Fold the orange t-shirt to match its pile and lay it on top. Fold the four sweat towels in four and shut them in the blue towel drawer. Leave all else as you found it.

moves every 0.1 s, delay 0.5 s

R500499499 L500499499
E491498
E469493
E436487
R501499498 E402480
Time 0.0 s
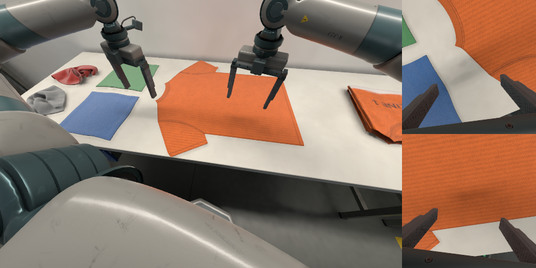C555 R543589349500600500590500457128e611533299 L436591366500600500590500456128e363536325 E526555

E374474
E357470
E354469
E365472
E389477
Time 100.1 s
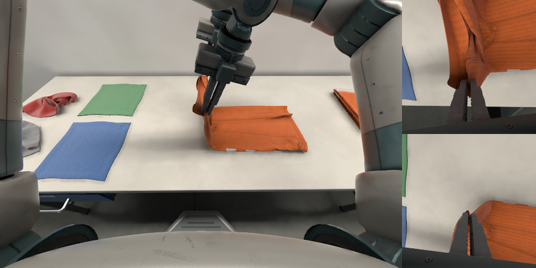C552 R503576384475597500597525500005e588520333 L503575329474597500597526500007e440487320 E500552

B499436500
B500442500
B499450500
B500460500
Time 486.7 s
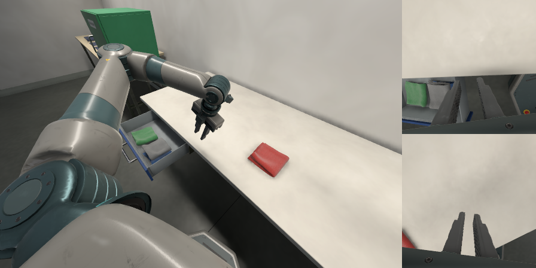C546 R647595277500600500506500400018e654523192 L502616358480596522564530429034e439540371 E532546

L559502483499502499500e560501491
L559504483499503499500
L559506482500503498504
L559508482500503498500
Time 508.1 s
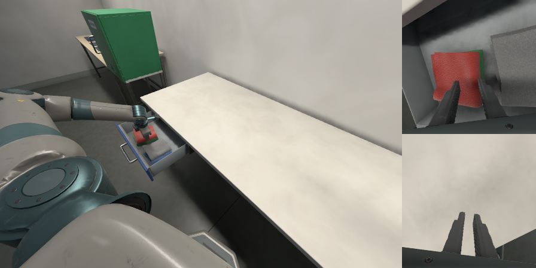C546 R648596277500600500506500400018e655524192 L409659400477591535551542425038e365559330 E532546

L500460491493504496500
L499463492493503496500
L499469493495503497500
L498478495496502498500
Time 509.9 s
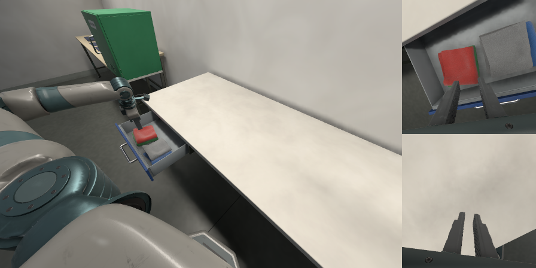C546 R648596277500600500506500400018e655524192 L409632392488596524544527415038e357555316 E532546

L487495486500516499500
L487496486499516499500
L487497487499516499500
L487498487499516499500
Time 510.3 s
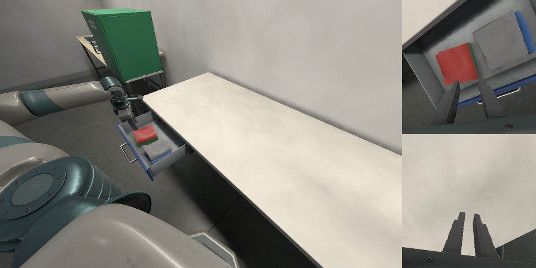C546 R648596277500600500506500400018e655524192 L405631389492597525530526408038e353556308 E532546

L487498487499516499500e493503478
L487499487500516499500e494504479
L488499487500517499500
L488499487500517499500
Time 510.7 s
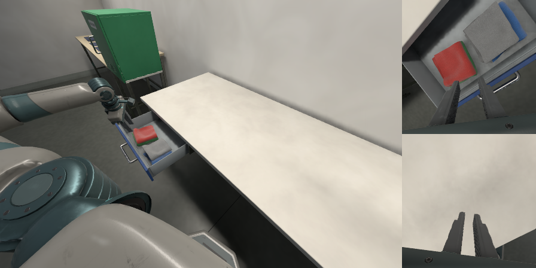C546 R648596277500600500506500400018e655524193 L401630385498597525514525404038e350556300 E532546

L488499486500516499500
L488500487501516499500
L488501486502516499500
L487502487503516499500
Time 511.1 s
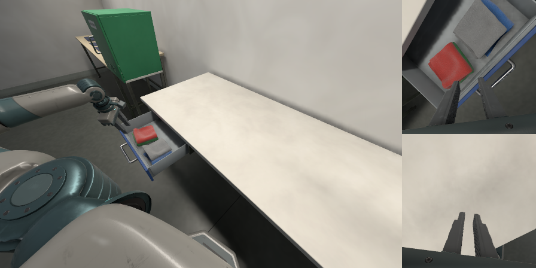C546 R648596277500600500506500400018e655524193 L397629381503597524498525403038e348557293 E532546

L487504486504516499500e496505475
L487505486504516499500e496506474
L487507486504516499500e497506476
L487508486504515499500e498505478
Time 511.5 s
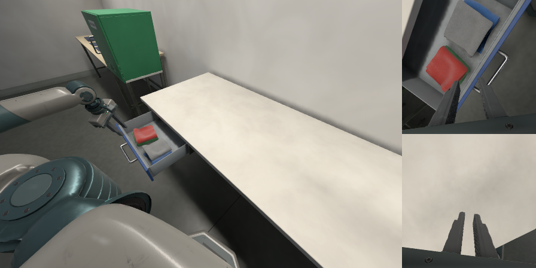C546 R648597277500600500506500400018e655524193 L394629378509597524481525405038e346557287 E532546

L487510486504515499497e498504478
L489511487504515499500e499506481
L490513488504516499500
L491514489504516499500
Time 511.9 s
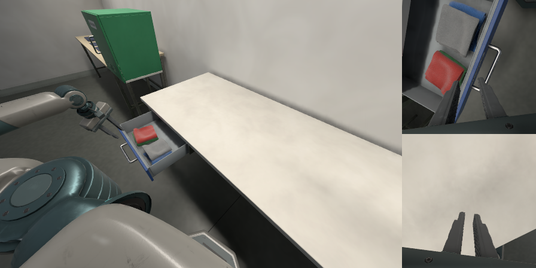C546 R648596277500600500506500400018e655524193 L390631374514596525465529411038e345558279 E532546

L492516490503516499500
L493517492504516499500
L495518493503515499500
L496522495503512500500
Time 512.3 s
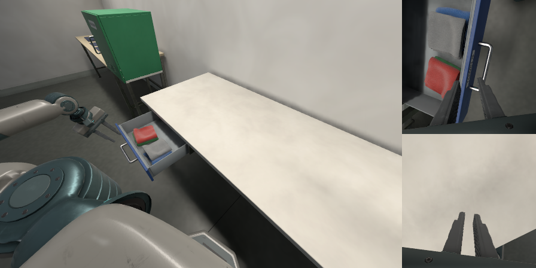C546 R648597277500600500506500400018e655524193 L386635370519595526451532419035e344560272 E532546

L498527496502509500500e501511503
L499536498e501512505
L500544499e501513507
L501547500e502513512
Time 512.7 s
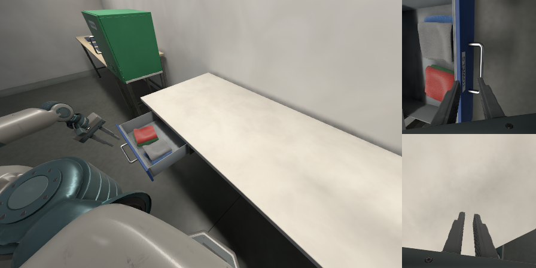C546 R648597277500600500506500400018e656524193 L384640367525593526438536430035e344562269 E532546

L501548500e502511514
L504543503e503512519
L507539505e503510520
L509531507
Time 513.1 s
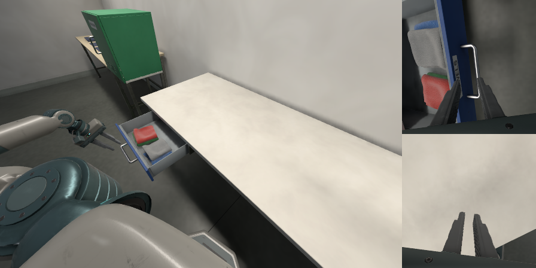C546 R648597277500600500506500400018e655524193 L383649366528593525432538437035e344565270 E532546

L508524506
L505515504
hold
L501502500
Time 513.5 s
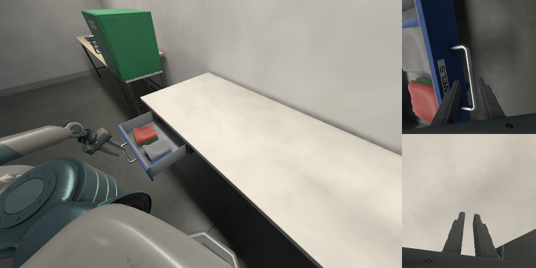C546 R648596277500600500506500400018e655524193 L384664367528593525431538438035e345568275 E532546

hold
hold
hold
L500499500500500500494
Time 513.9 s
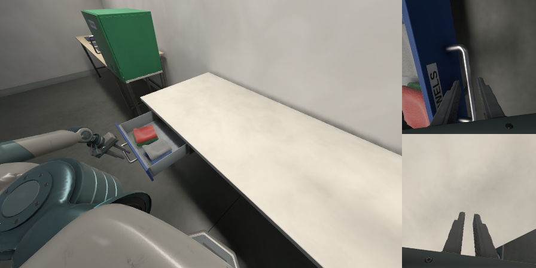C546 R648596277500600500506500400018e655524193 L386671369528593525431538438035e346570279 E532546

hold
L500499499500500500495
L500499499
L500499499500500500494
hold
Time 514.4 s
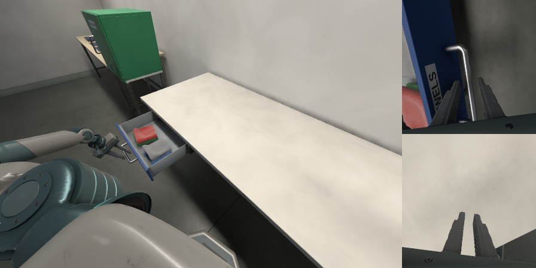C546 R648596277500600500506500400018e655524193 L386672369528593525431538438033e346570280 E532546

L500499500500500500494
hold
L500498500500500500495
hold
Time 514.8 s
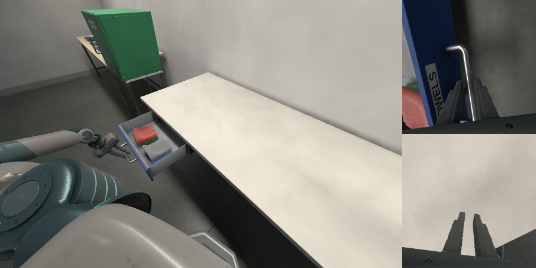C546 R648596277500600500506500400018e655524193 L386672369528593525431537438018e346570280 E532546

hold
hold
L501498500
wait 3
L503498502
L506498505
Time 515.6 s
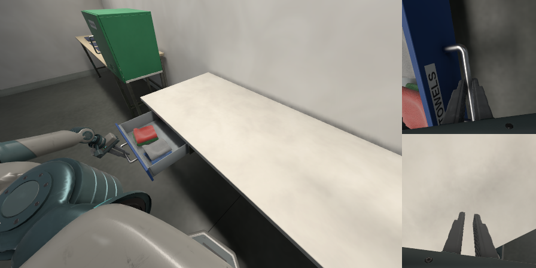C546 R648596277500600500506500400018e656524193 L386672369528593525431537438014e346570280 E532546

L510498508
L513498511
L516498514e503501517
L518498516
L519498517
L520498517
L519498517
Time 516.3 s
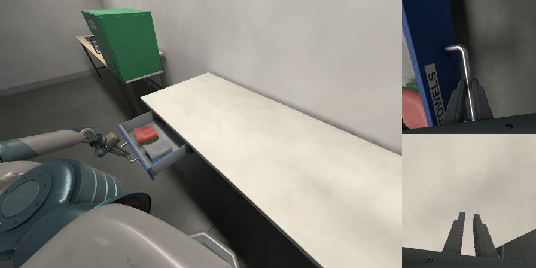C546 R648596277500600500506500400018e656524193 L388672370527593525431537438014e346569283 E532546

L519498517
L519498517e507487529
L519498517e508484531
L519498517e510481535
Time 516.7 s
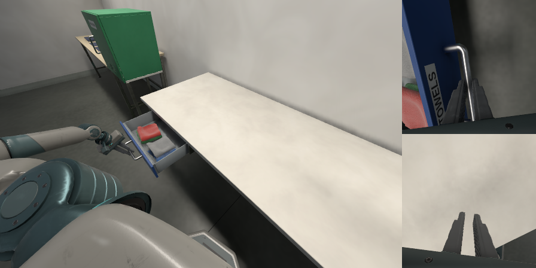C546 R648596277500600500506500400018e655524193 L393672375527593525431537438014e348569289 E532546

L519498517e510482532
L519498517e512483534
L519498517e512486531
L519498518e512488529
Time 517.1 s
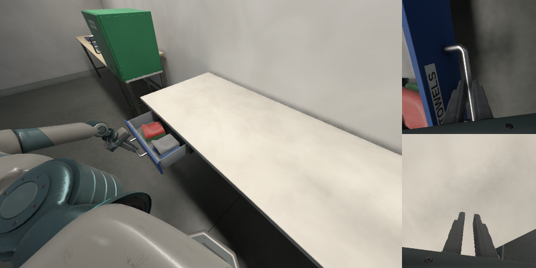C546 R648596277500600500506500400018e655524193 L399672380527593525431537438014e350566298 E532546

L519498518e512491527
L519498518e513493527
L519498518
L519498517
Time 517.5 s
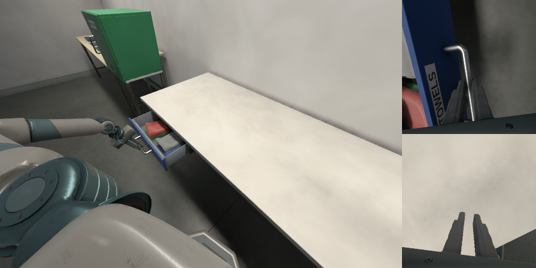C546 R648597277500600500506500400018e655524193 L405672385527593525431537438014e353561308 E532546

L519498517
L518498516
L516498515
L514498513
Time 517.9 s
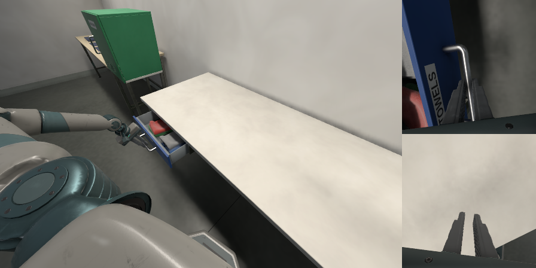C546 R648596277500600500506500400018e655524193 L410672390527593525431537438014e357559316 E532546

L511498510
L507498507
hold
hold
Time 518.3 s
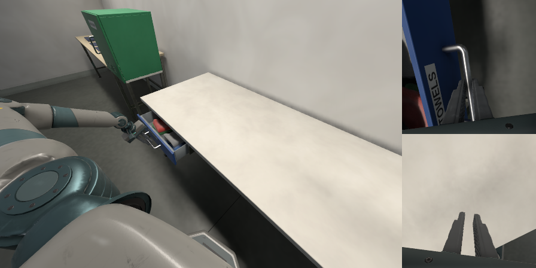C546 R648597277500600500506500400018e655524193 L416672395527593525431537438014e360559322 E532546

hold
hold
L501498502
L503498504
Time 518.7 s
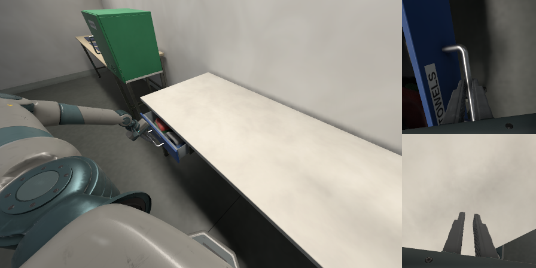C546 R648597277500600500506500400018e655524192 L419672398527593525431537438014e362559325 E532546

L506498506
L508498508
L510498510
L511498511
L512498512
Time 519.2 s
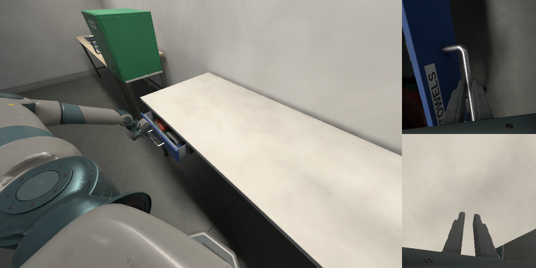C546 R648597277500600500506500400018e655524193 L420672399527593525431537438014e363559326 E532546

L513498512
L513498512
L513498512
L513498512
